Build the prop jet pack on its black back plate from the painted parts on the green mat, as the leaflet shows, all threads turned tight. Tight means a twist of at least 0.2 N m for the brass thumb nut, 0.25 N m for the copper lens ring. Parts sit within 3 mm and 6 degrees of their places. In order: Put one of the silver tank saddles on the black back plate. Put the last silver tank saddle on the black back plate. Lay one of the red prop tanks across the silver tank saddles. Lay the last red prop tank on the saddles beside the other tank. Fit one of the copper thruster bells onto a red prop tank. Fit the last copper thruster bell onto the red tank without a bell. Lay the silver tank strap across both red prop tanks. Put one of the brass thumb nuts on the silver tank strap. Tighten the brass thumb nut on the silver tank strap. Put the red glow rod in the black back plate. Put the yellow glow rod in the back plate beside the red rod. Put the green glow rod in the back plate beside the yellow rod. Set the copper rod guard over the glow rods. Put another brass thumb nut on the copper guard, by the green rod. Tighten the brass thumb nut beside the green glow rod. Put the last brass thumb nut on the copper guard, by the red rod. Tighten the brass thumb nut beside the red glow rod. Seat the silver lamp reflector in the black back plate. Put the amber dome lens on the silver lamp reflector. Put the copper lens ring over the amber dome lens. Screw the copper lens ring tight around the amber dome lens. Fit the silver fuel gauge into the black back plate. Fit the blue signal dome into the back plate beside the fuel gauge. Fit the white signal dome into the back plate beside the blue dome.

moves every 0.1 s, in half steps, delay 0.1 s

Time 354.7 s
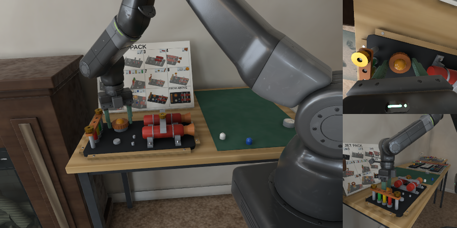C527 R450602427500600500589500546066e497481378

R502498499500480500500
R502498499
hold
R502498499500502500460
R502498499500500500460
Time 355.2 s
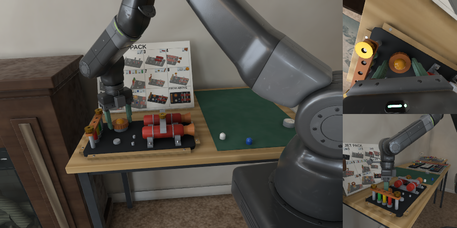C527 R450602427500600500580500560066e497481378

R501498497500500500460
hold
R502498499500500500460
R502498499500500500490
R502498499500506500490
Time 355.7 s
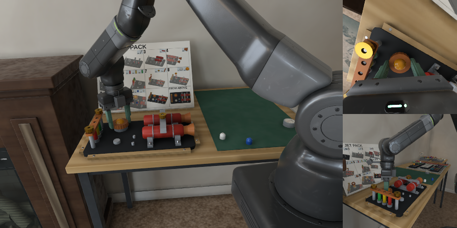C527 R450602427500600500580500560057e497481378

R502498499500536500490
R502498499500570500500
R502498499500584500500
R501498497500580500500
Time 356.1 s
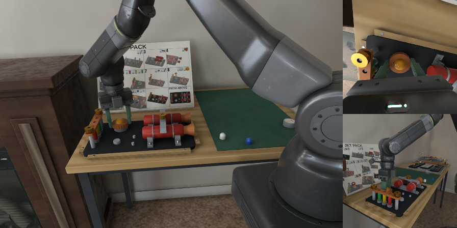C527 R450602427500600500596500528057e497481378

R501498497500560500500
R501498497500538500500
R502498499500522500500
R502498499500514500500
